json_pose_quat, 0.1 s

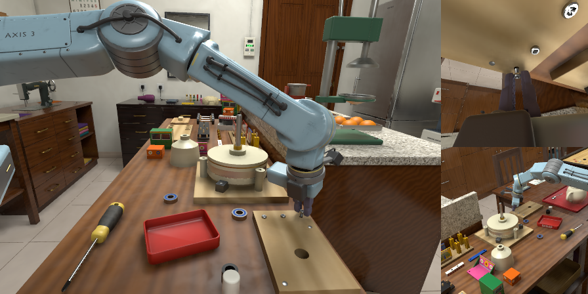R 713 -321 41, 27 6 -96, -20 98 0, 10. Base. Camera 323 -576 312, 53 79 -31, 84 -55 2
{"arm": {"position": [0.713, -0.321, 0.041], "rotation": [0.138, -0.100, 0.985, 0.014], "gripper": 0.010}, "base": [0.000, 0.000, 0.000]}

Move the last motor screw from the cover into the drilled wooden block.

{"arm": {"position": [0.713, -0.321, 0.040], "gripper": 0.007}}
